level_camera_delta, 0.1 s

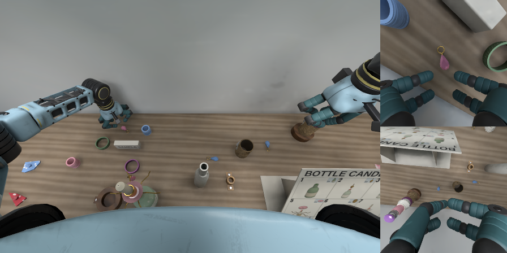R 319 349 213, 0 100 0, -100 0 -9, 0, tips 1 1 132, 19 13 106, -19 13 106, -19 -13 105. L -327 648 393, -1 100 2, -80 0 -60, 30, tips 19 23 109, 19 -23 109, -19 -23 109, -19 23 109. Base. Head 0 60. Camera 679, 0 87 49, 100 0 0

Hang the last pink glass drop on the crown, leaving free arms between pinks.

R500500499t500500501i500500500m500500501r500500500 L500504500501500500500t500500500i500500500m500500500r500501500 B500500500 E500500
